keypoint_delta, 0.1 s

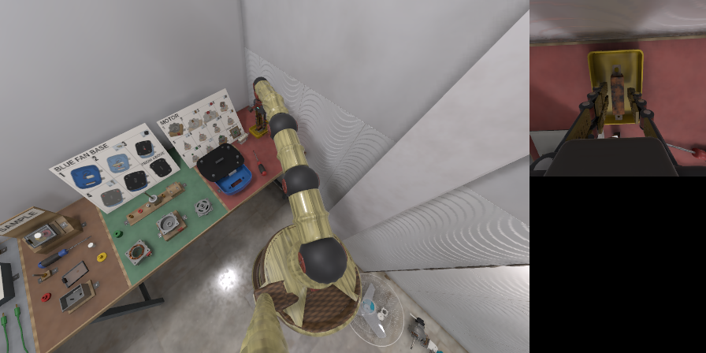R -19 852 879, 0 100 0, 65 0 -76, 36. Camera 1705, 0 87 49, 100 0 0

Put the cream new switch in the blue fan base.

R500497501
